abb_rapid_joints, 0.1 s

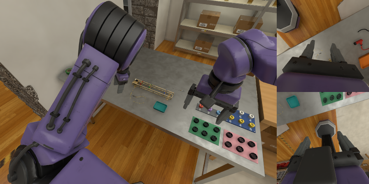R joints 143 14 60 98 114 90 -144, 421 -6 305, 0 0 -100, 0 -100 0, 94. L joints 138 -12 -29 102 34 -57 -47, 467 409 147, -13 20 -97, 55 83 10, 54. Torso joints 736. Camera 116 43 651, 56 37 -74, 55 -84 0
T_ROB_R: MoveAbsJ [143.1,14.3,60.0,98.4,113.6,90.4,-143.5], vmax, fine, tool0;
T_ROB_R: g_MoveTo 94.0;
T_ROB_L: MoveAbsJ [138.0,-12.1,-29.2,101.8,34.0,-57.4,-47.2], vmax, fine, tool0;
T_ROB_L: g_MoveTo 53.9;
Set_torso [736.1];

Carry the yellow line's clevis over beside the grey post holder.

T_ROB_R: MoveAbsJ [145.9,20.3,56.7,103.2,113.0,90.4,-146.3], vmax, fine, tool0;
T_ROB_L: MoveAbsJ [131.7,-12.7,-22.8,91.6,21.7,-58.4,-47.9], vmax, fine, tool0;
T_ROB_L: g_MoveTo 37.8;
